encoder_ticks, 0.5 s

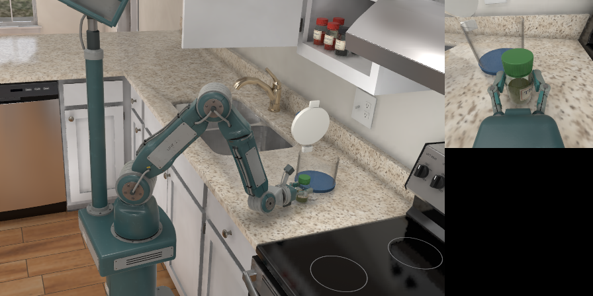R joints 29 33 126 134 71 15, 561 -146 51, 97 23 -7, 23 -97 1, 44. Camera -442 -1406 930, 43 79 -43, 89 -45 6
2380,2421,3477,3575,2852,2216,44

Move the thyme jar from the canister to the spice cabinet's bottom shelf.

2378,2352,3481,3559,2806,2267,35
